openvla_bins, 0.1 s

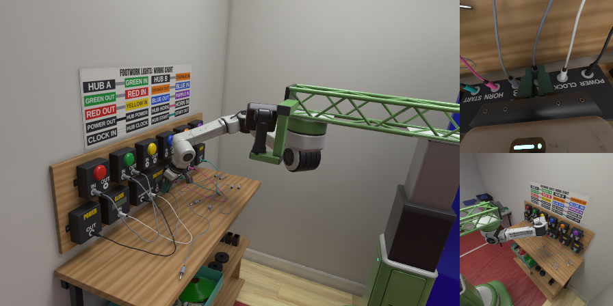R -299 168 1402, -47 77 43, -36 28 -89, 13. Base. Camera 753, 9 -94 -33

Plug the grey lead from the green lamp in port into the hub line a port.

125 127 129 128 128 128 1 128 128 128
